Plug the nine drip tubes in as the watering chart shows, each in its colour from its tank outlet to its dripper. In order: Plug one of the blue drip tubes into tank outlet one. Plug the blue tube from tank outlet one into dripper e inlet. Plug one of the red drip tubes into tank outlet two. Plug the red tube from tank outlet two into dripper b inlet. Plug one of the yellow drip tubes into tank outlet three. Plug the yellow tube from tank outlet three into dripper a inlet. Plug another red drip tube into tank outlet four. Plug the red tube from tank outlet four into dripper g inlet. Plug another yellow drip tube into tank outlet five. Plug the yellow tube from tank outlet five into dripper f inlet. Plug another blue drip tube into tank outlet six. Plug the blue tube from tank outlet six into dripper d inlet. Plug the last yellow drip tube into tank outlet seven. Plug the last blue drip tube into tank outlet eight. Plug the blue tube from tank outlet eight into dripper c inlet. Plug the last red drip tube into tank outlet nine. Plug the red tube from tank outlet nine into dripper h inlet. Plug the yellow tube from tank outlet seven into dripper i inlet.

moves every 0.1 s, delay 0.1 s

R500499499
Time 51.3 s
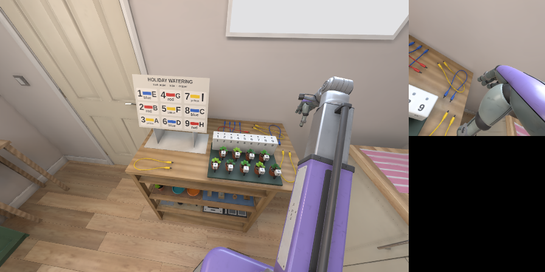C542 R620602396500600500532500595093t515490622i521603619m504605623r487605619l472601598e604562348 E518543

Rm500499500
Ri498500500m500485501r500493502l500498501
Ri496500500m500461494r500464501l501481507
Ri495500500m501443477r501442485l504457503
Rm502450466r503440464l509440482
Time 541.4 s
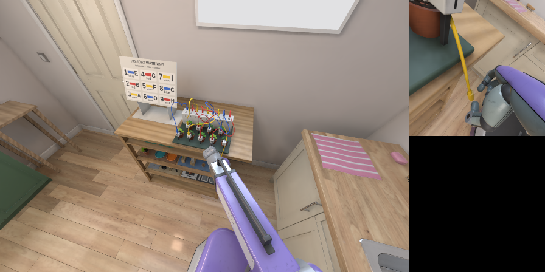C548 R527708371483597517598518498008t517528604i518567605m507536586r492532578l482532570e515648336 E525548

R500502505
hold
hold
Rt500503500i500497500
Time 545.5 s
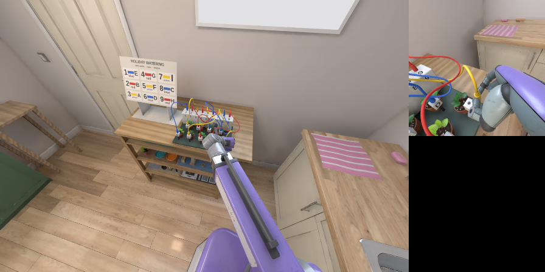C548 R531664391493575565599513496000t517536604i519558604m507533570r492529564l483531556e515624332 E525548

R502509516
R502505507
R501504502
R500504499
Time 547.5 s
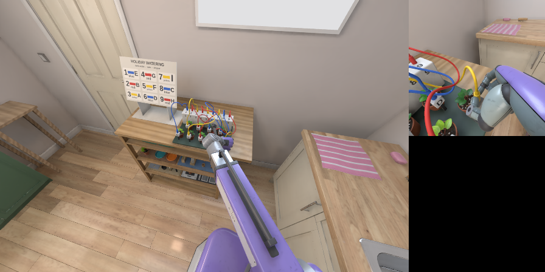C548 R532670395494576565599512496000t521536604i519557602m507533570r492529564l483531557e515629337 E525548

hold
Rt500520487i504482487r500500499
R500501501t499508496i501493497l501500500
R500497501t499500500i500501500r499500500l499500500
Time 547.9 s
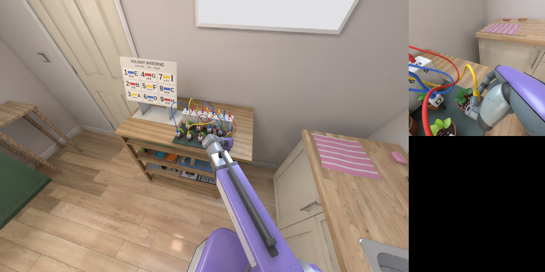C548 R532671395494576565599512496000t523536604i519557602m507533570r492529564l483531557e515630337 E525548

R500496501t500499500r499500500l500500501
R501495501t500499499r500500499l500500501
R501492500t500498500i500499500r501500500l501500500
R501488499t500497500i500501500
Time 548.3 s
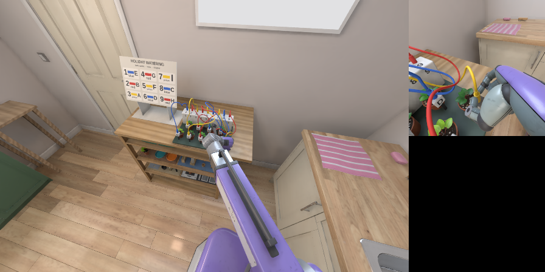C548 R532669395493576565599512496000t522534605i519560603m507533570r492529565l482531557e515628337 E525548

R500485499t501496500i500502500
R500484499t501498499
R501490499t499500499i500502500m500500503r499500503l500499504
Rt497501500i500502501m500502509l500500504
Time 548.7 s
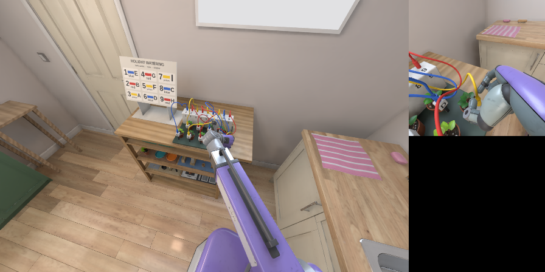C548 R531664395493576565599512496001t522531604i519562603m507533570r492529565l483531557e515624337 E525548

Rt496501500i499501501r499502509l500501507
Ri499501501m499502509l500501505
Rt498500500r500500505l500501508
R500499496t499497500i500503501r500501505l500501507
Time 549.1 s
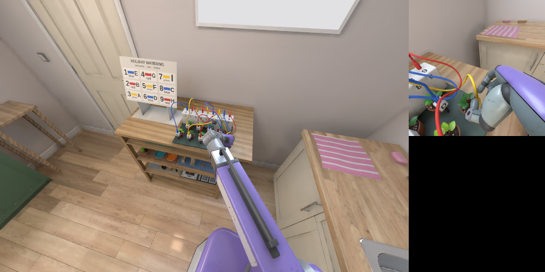C548 R532664395493576565599512496002t519532604i518563604m506535580r491530574l482531564e515624337 E525548

R500499491m500501503r500501503l500501502
R500497484m500501503r500501502l500501502
R500495478m500501503l500500502
R500485477t499497500i499503500m500501503l500500503
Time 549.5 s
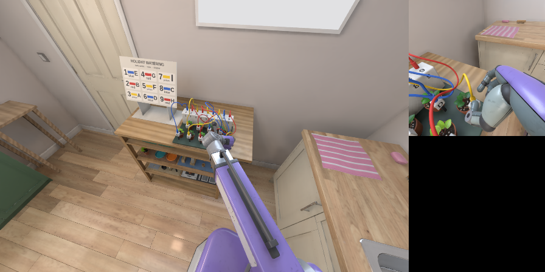C548 R531664390493576565599512496007t518529604i518566605m506536585r491531578l482532569e515623331 E525548

R499469481t499494501i498506500
R498455487500499500500t500497500i499503500
R498448493500498500500t500496500i500504500
R499445497500494500500t499496501i499505500
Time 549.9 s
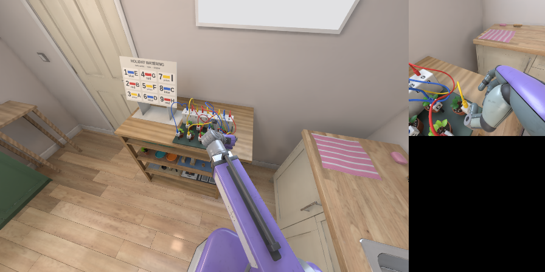C548 R530651384493576565599512497014t517525604i517570605m506536587r491531578l482532570e515615326 E525548

R500443500500490500500t499496501
R501442500501486500500
R501442501501484500500
R502443500501483500500
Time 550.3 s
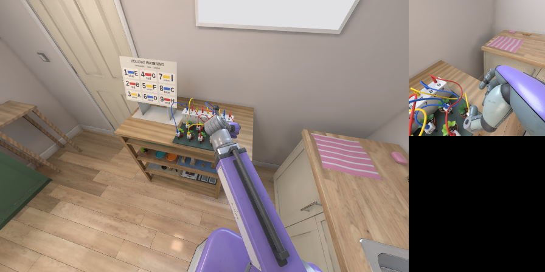C548 R530629384483576563599512511020t516521605i517575605m506536587r491531578l482532570e518598324 E525548

R503443498501482500500
R504448496501483500500
R504458496501487500500
R503472497500491500500
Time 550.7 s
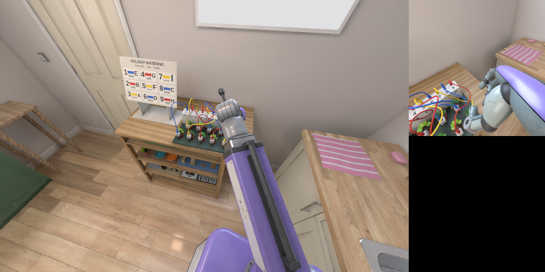C548 R530606383469576557593512535020t516520605i517575605m506536587r491531578l482532570e526578319 E525548

R501486498
R501495499
R501499500501500500500
hold
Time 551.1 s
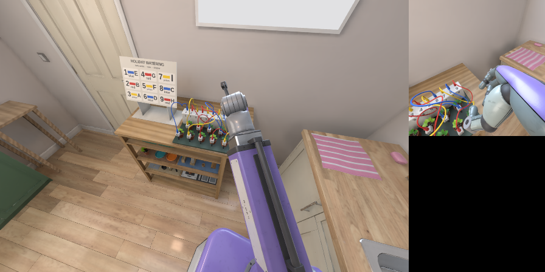C548 R530603382467576556592512538020t516520605i517575605m506536587r491531578l482532570e528575319 E525548

hold
hold
hold
hold
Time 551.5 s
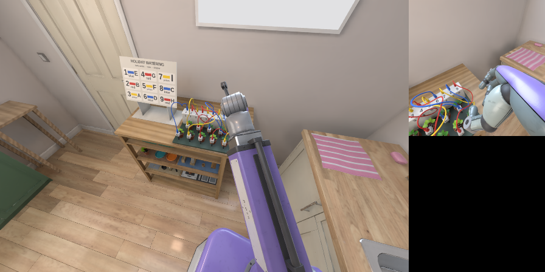C548 R530603382467576556592512538020t516520605i517575605m506536587r491531578l482532570e528575319 E525548

hold
hold
hold
hold
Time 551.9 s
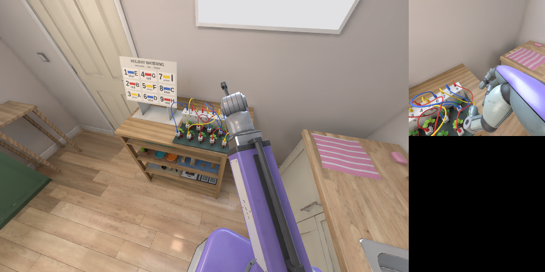C548 R530603382467576556592512538020t516520605i517575605m506536587r491531578l482532570e528575319 E525548

done
